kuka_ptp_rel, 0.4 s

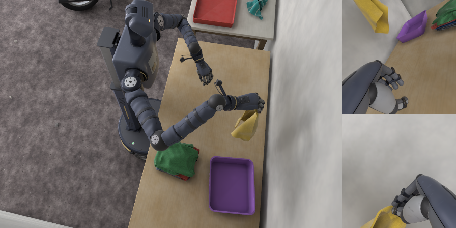R joints 91 54 -58 92 69 -54 20, 673 -257 1307, 55 19 -82, 77 27 58, 0, tips 14 37 125, 21 49 125, 4 51 126, -13 47 122, -27 49 110. L joints 27 49 -49 134 39 -56 20, 411 74 928, 16 -19 -97, -64 73 -25, 24, tips 15 -27 124, 21 -67 126, 4 -66 125, -13 -67 122, -27 -69 109. Torso joints 720. Base. Camera 441 -902 2382, -11 44 -89, 98 20 -2

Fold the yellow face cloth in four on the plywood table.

; hold
